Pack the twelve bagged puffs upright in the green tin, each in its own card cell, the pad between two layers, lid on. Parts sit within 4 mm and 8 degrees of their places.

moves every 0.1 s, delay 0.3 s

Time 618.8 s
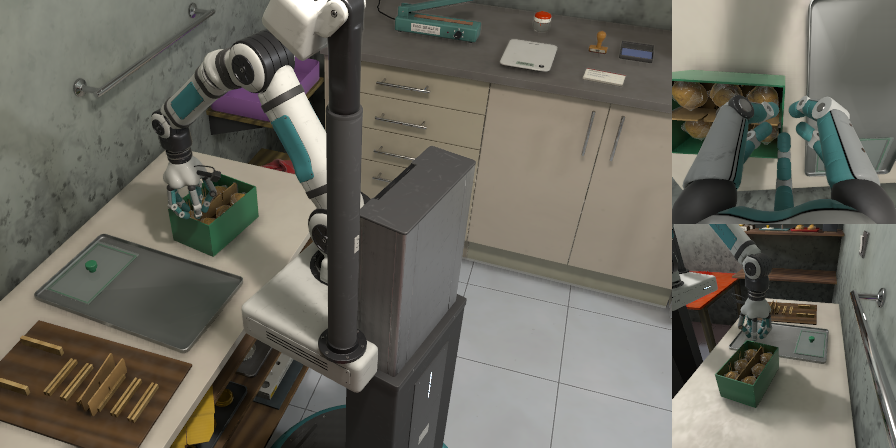C538 R410771606510599496402510482032t500476647i522493646m514519647r486519647l477493647e466647558

R492499471498482501500
R492500471498482500500
R492499472498481500500
R492499472497481500500
R492499471497482501500
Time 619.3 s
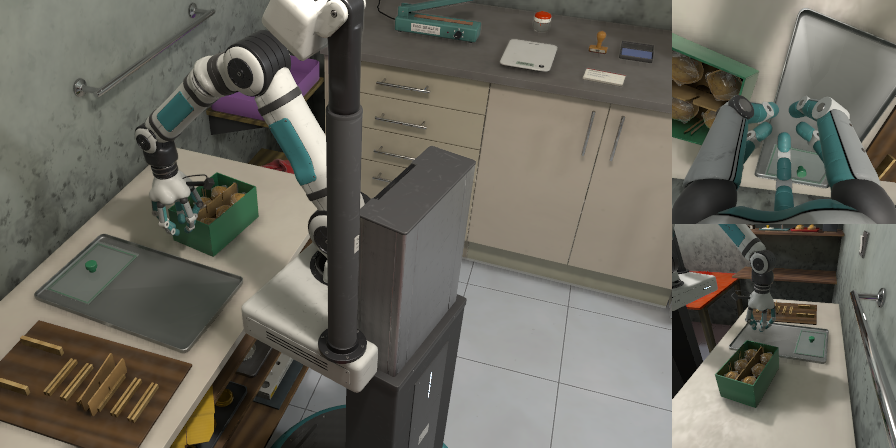C538 R404772589511599496416508446032t500476647i522493646m514519647r486519647l477493647e464645550

R491500471497482501500
R491499471498481501500
R492499472498481500500
R492499472497482500500
R492500472497482501500
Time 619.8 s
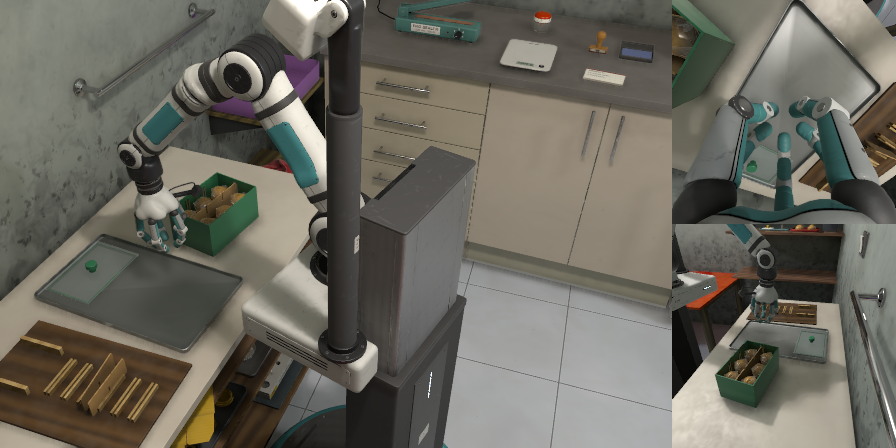C538 R399772575512599496437504423032t500476647i522493646m514519647r486519647l477493647e463644545

R492499472497482501500
R492499471497481500500
R492499471497481500500
R491499472497482501500
R491499472497482501500
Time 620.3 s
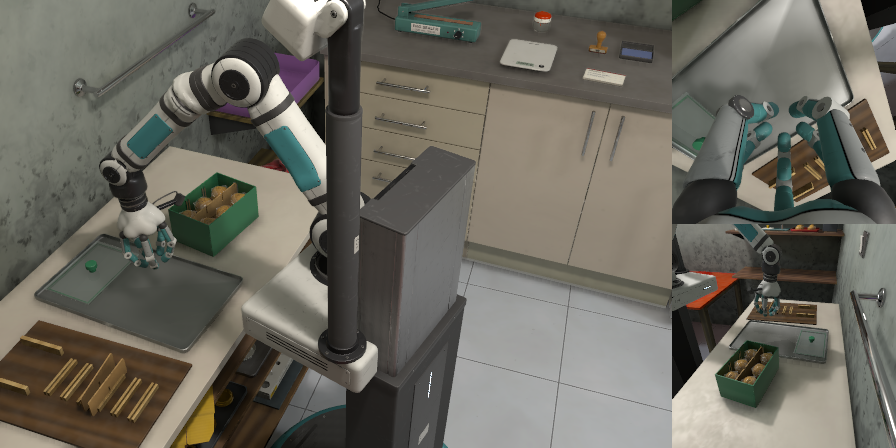C538 R393772558513599496471500404032t500476647i522493646m514519647r486519647l477493647e460644538

R492499472497482501500
R492499472497481500500
R492499472498481500500
R492500471497482501500
R492499471497482501500
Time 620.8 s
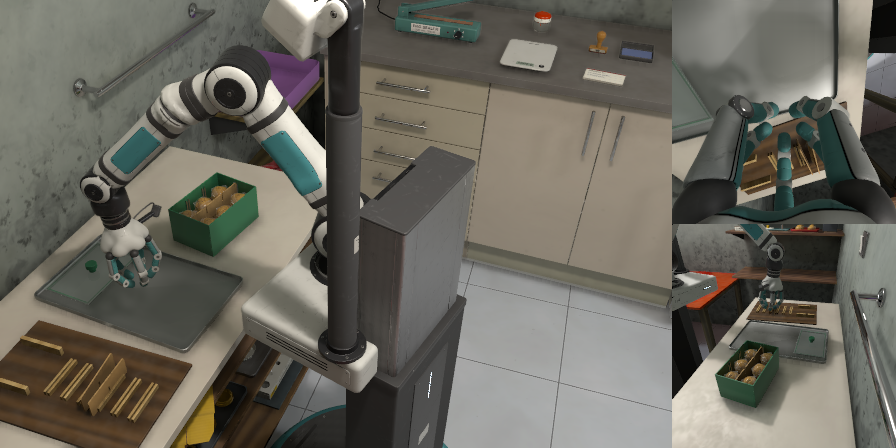C538 R388772543514599496505495400032t500476647i522493646m514519647r486519647l477493647e457645532

R492499472497482500500
R491499472497481500500
R491499472497481501500
R492500472497482501500
R493502472497482500500
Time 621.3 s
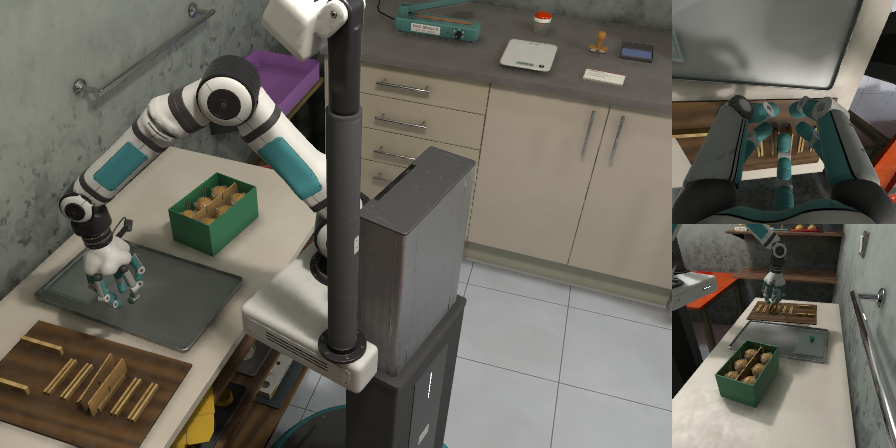C538 R382772527515599497539491408032t500476647i522493646m514519647r486519647l477493647e453647526

R492504473496482500500
R492506474496482500500
R493509475496482500500
R494512476496481500500
R493514477496481500500
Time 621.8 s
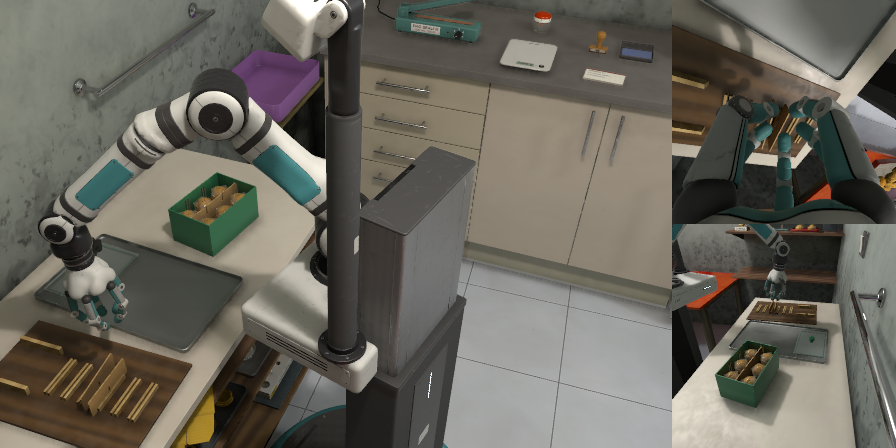C538 R378773514516599496565486425032t500476647i522493646m514519647r486519647l477493647e450650522

R494516478496482500500
R494518479496482500500
R494517480496483500500
R495516481497485500500
R497511486497489500500
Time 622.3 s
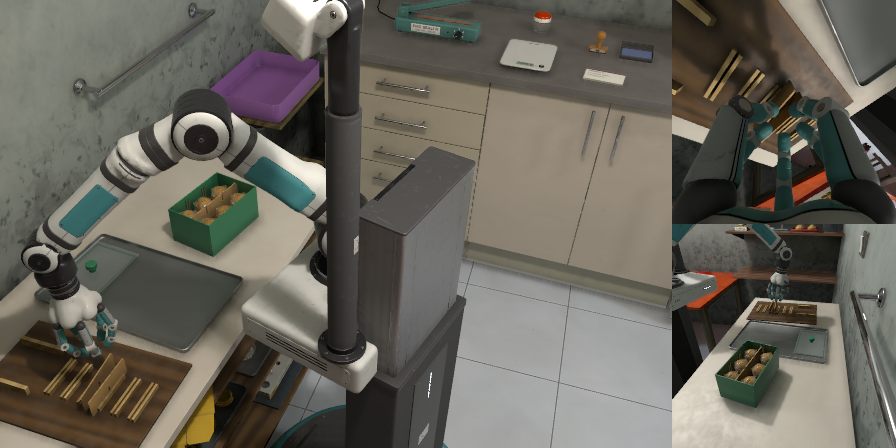C538 R373782500519598495588481456032t500476647i522493646m514519647r486519647l477493647e441658515

R499507491498492500500
hold
hold
hold
hold
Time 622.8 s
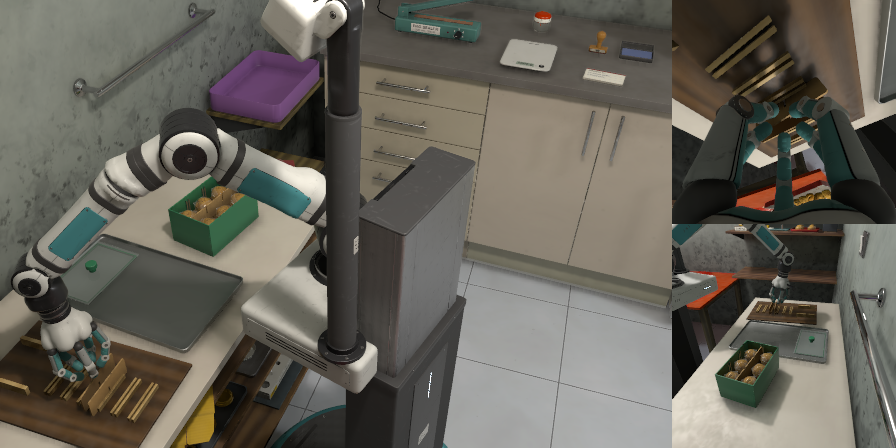C538 R371788493520598495595479475032t500476647i522493646m514519647r486519647l477493647e437664511

hold
R501503501
R502507501
R503511501
R503512501
R501510502
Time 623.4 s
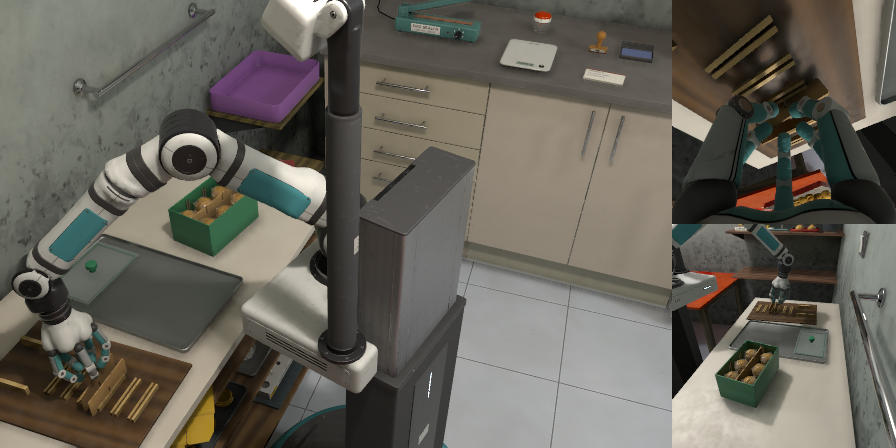C538 R371790493520598495594479474032t500476647i522493646m514519647r486519647l477493647e437664511

R499507502499500500500
R497505502
R498504501
R499501500
hold
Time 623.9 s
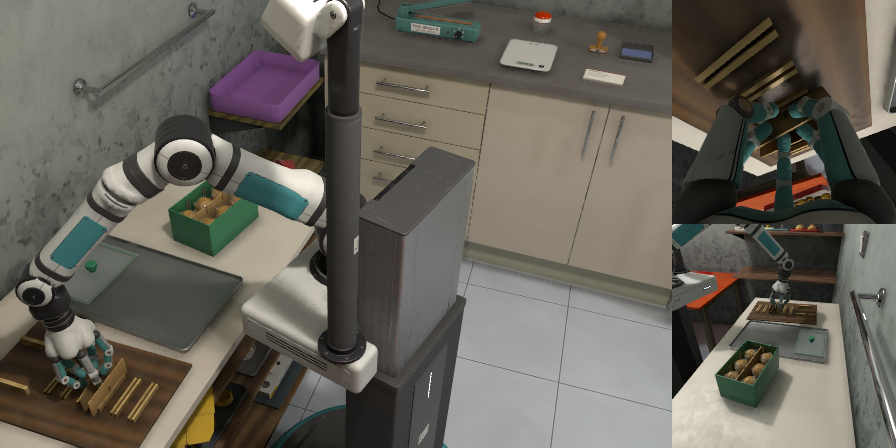C538 R371795494520598494594479475032t500476647i522493646m514519647r486519647l477493647e435667512

hold
hold
hold
Rt500503500i498501500m498497500r502497500l503501500
R502498500t500506500i494502500m496494500r504494500l506502500
